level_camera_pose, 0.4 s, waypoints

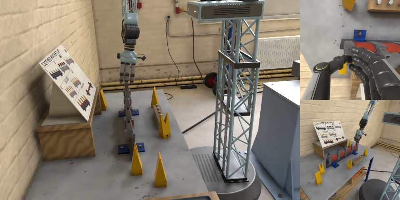R -160 471 1498, -16 98 -8, 10 -6 -99, 10, tips 0 -18 176, 30 9 177, 0 15 178, -30 7 177. Camera 660, -2 37 93, 100 4 0
R460618624484598492510494401010t500500500i500500500m500500500r500500500

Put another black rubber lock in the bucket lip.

R460618624484598492510494401013t500499500i500501500m500501500r500501500
